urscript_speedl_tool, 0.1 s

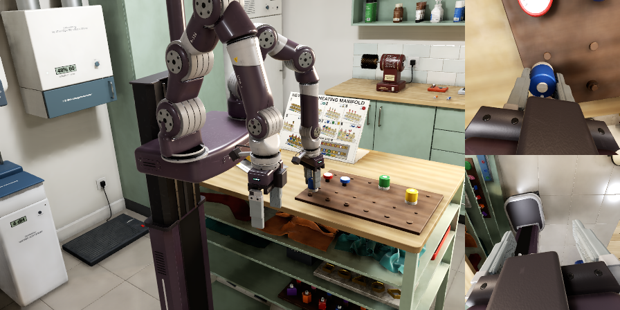R 54 490 855, 0 100 0, -48 0 -88, 94. L 276 714 1457, 7 100 4, 48 0 -88, 39. Base. Camera 759, -2 37 93, 100 6 0

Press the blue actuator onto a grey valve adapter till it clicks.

speedl(in_tool([0.000, 0.000, 0.000, 0.00, 0.00, 0.00]), a=5) # right
rq_move(0) # right
speedl(in_tool([0.002, -0.052, -0.100, 0.02, -0.02, -0.18]), a=5) # left
rq_move(177) # left
set_base([0.000, 0.000, 0.00])
